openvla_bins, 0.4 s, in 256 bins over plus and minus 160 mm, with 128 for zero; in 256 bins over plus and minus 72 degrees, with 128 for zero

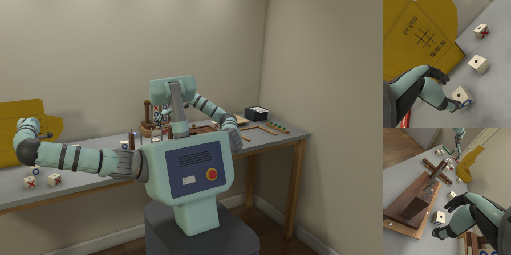R -136 -9 1788, -1 94 33, -97 7 -23, 52, tips 13 7 105, 18 71 106, 4 72 105. L -706 133 1491, -1 94 34, 55 29 -78, 52, tips 13 -7 105, 18 -71 105, 4 -72 105. Base. Camera 1526, 2 -94 -34

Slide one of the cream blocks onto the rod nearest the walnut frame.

92 148 144 128 101 118 164 128 128 128 128 128 128 128 128 128 123 141 131 128 128 128 164 128 128 128 128 128 128 128 128 128 128 128 128
